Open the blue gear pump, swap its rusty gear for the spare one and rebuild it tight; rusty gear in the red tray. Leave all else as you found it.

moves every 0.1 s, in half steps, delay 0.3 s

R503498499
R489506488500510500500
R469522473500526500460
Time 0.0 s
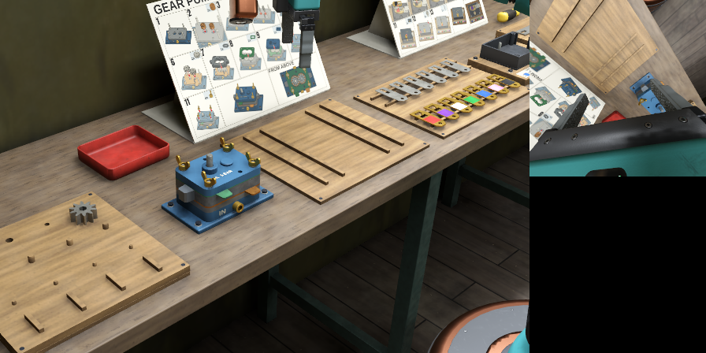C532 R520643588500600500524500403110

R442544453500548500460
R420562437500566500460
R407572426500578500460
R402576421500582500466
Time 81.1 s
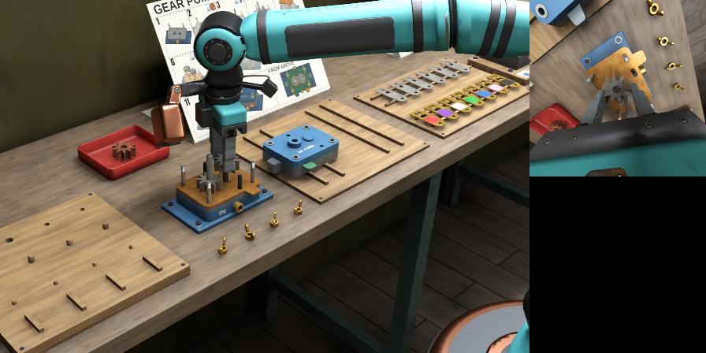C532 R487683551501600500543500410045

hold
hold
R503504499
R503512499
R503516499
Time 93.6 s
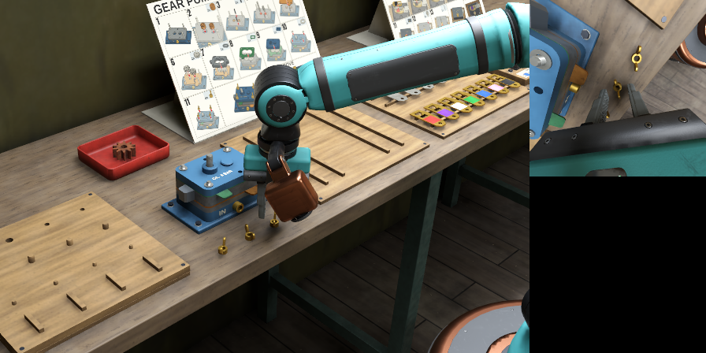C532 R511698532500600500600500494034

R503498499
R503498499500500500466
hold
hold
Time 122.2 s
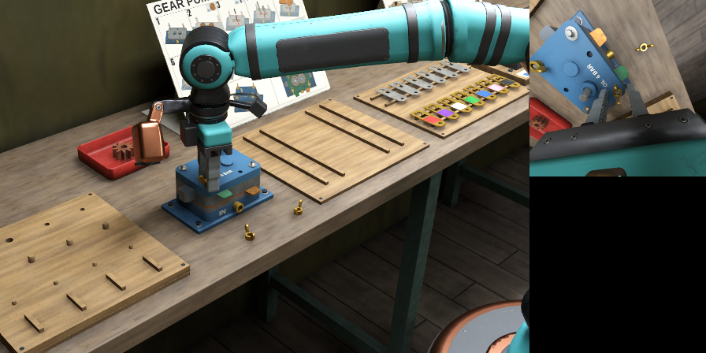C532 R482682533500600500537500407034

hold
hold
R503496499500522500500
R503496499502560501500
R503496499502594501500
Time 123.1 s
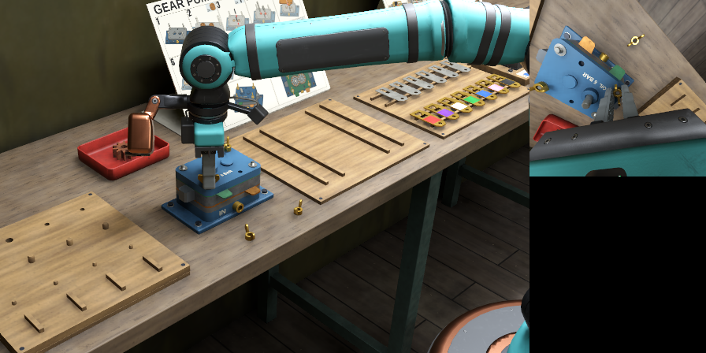C532 R482682533500600500501500400015

R503496499500620500500
R503496499501622498500
R503496499501622498500
R503496499501622498500
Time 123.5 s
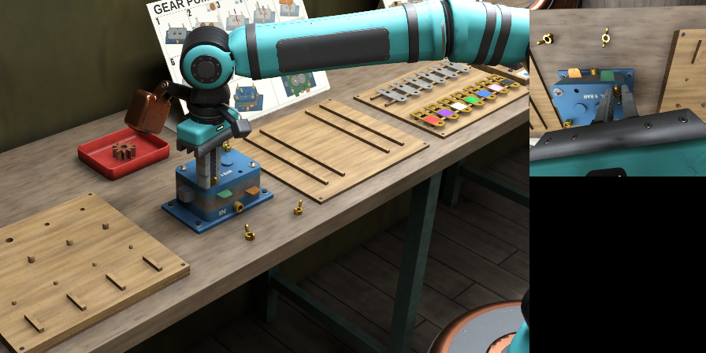C532 R482682533500600500436500423015

R503496499502622501500
R503496499502614501500
R503496499500598500500
R503496499500584500500
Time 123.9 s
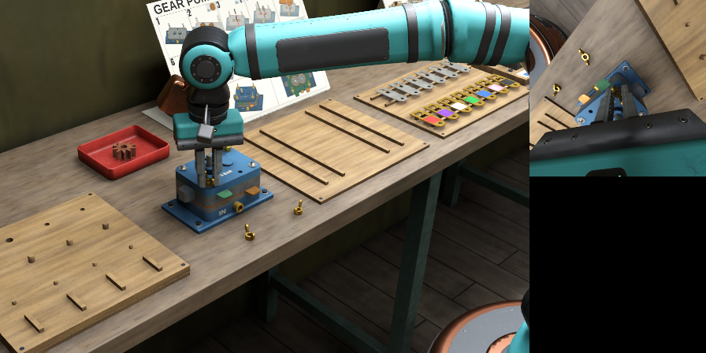C532 R482682533500600500401500484015

R503496499501578498500
R503496499501562498500
R503496499500540500500
hold
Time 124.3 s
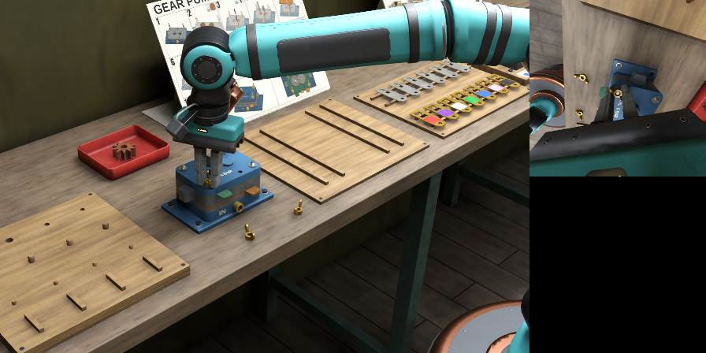C532 R482682533499600500408499539015

hold
hold
hold
R503496499498504499521
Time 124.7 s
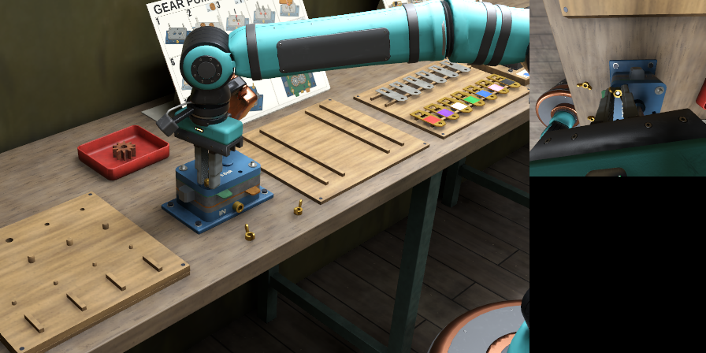C532 R482682533500600500418499557015

hold
hold
hold
R504484501500498500500
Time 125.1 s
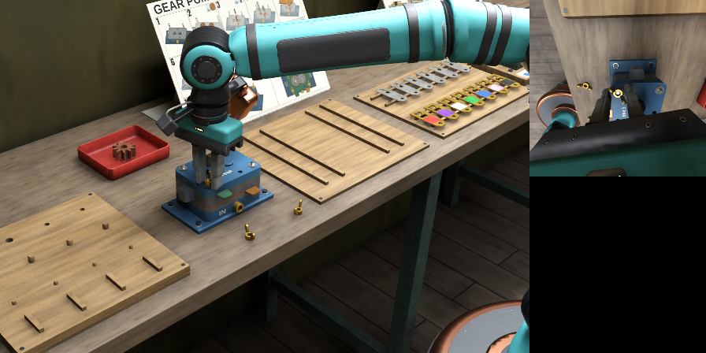C532 R482682533500600500418500558036

R506458500500492500500
R518442504500466500500
R534446505500426500500
R547464510502390501500
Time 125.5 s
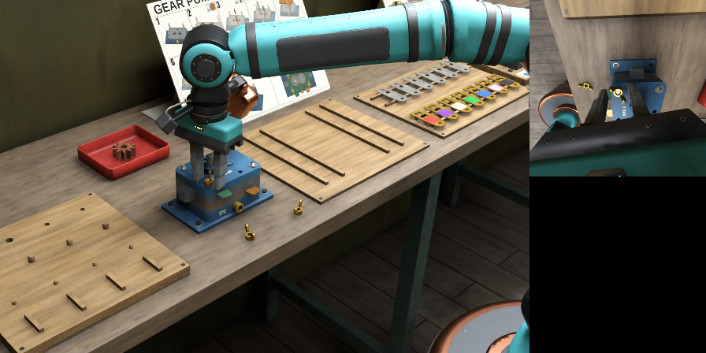C532 R482681533500600500418500558036

R556482510502372501500
R558494511500366500497
R558504511500364500500
R559508512500364500500
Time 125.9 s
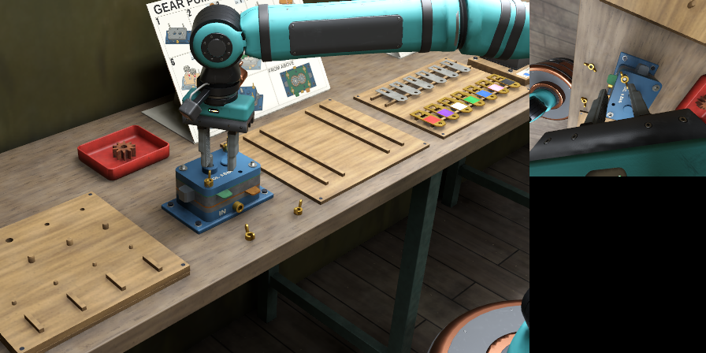C532 R487673535500600500401500517036

R559512512500362500500
R559514512499362502500
R558518511500364500500
R558520511500364500500
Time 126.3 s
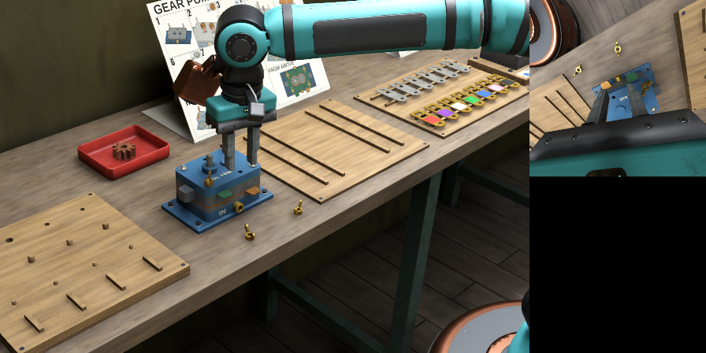C532 R497674537500600500419500441033

R558522511500364500500
R558524511498364499500
R558526511498364499500
R558534511500364500500
